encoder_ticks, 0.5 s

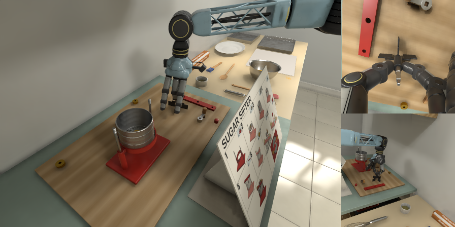R joints 69 85 81 93 -85 80 -78, 713 -318 89, 0 0 -100, -18 98 0, 12, tips 0 -19 175, 30 106 172, 0 16 178, -30 106 171. Torso joints 562. Camera 432 248 510, 38 -67 -64, -87 -50 1
2839,3016,2968,3102,1076,2962,1164,12,0,-19,175,30,106,172,0,16,178,-30,106,171,562

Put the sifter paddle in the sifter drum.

2778,2976,3016,3023,1125,3024,1078,0,0,-6,170,30,108,170,0,-4,168,-30,99,175,561
